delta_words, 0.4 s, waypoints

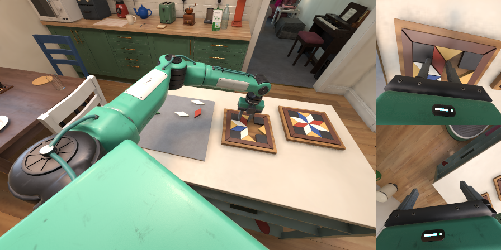R 609 276 -38, 0 100 0, -79 0 61, 110. L 300 547 512, 0 100 1, 98 0 -21, 40. Base. Head 38 49. Camera 585, 0 76 65, 100 0 0

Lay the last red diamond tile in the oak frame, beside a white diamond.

R left 1 tipaway 0 L left 28 up 30 away 8 tipaway 0 open 4 B500499500 E496500
